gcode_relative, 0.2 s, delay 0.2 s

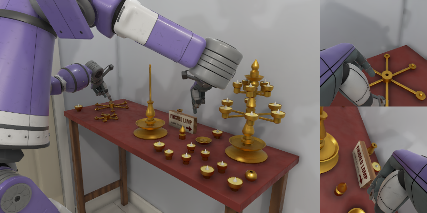R 506 -269 122, 0 0 -100, 82 57 0, 0, tips 21 44 80, 18 48 125, 6 44 74, -10 40 66. L 616 284 79, 43 -18 -88, -41 -91 -1, 28, tips 15 -17 125, 15 -76 125, 6 -44 75, -10 -40 66. Base. Camera -406 -649 431, 82 49 -29, 51 -86 1

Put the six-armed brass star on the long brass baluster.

T2 G91 G1 X1.6 Y4.9 Z-1.4 A0.0 B-0.3 C1.2 S27.3
